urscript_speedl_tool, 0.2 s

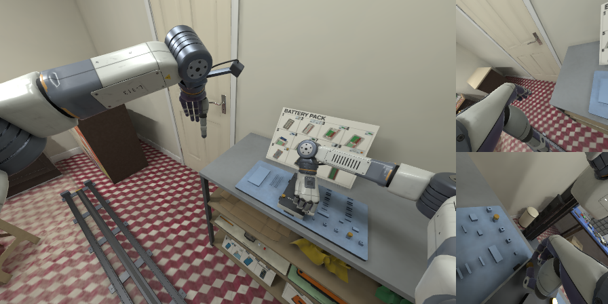R 293 513 349, 0 100 -1, -20 -1 -98, 7, tips 18 31 106, 18 63 108, 7 43 74, -10 40 66, -22 39 60. L -83 214 446, 0 100 0, 23 0 -97, 96, tips 15 12 123, 21 -106 124, 4 -106 125, -13 -107 122, -28 -104 102. Base. Camera 556, 0 58 81, 100 0 0

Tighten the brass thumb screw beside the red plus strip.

speedl(in_tool([0.000, -0.001, 0.010, 0.00, -0.01, -0.02]), a=5) # right
rq_move(237) # right
set_thumb([0.000, 0.000, 0.000]) # right
set_index([0.000, 0.000, 0.000]) # right
set_middle([0.000, 0.000, 0.000]) # right
set_ring([0.000, 0.000, 0.000]) # right
set_little([0.000, 0.000, 0.000]) # right
speedl(in_tool([0.000, 0.000, 0.000, 0.00, 0.00, 0.00]), a=5) # left
rq_move(0) # left
set_thumb([0.000, 0.000, 0.000]) # left
set_index([0.000, 0.000, 0.000]) # left
set_middle([0.000, 0.000, 0.000]) # left
set_ring([0.000, 0.000, 0.000]) # left
set_little([0.000, 0.000, 0.000]) # left
set_base([0.000, 0.000, 0.00])
